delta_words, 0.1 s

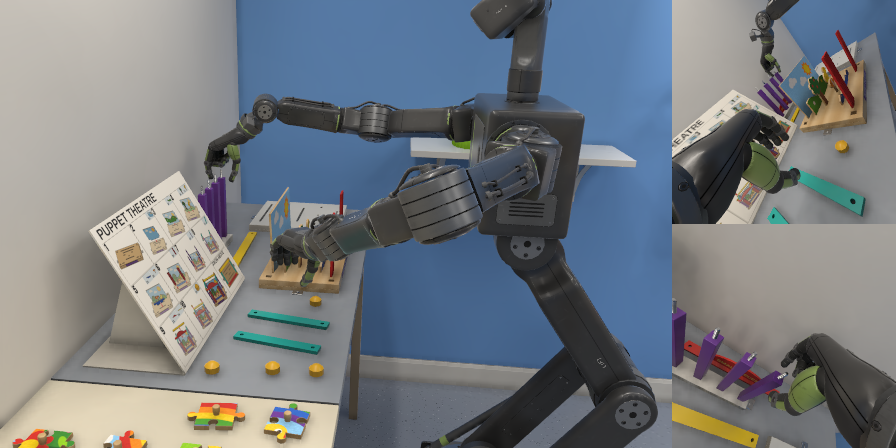R -302 418 1604, -9 100 1, -99 -9 11, 26, tips 15 19 125, 16 75 126, 6 43 75, -10 40 66, -21 39 60. L -64 491 1139, -21 90 37, 43 43 -79, 45, tips 15 -17 124, 21 -77 125, 4 -77 125, -12 -78 122, -27 -79 109. Base. Camera 1413, 1 32 95, 100 -2 0

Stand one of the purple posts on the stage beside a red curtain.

R down 17 tipaway 0t500500500i500500500m500500500r500500499l500500500 L right 0 open 1t500500500i500500500m500500500r500500500l500500500 B500500500
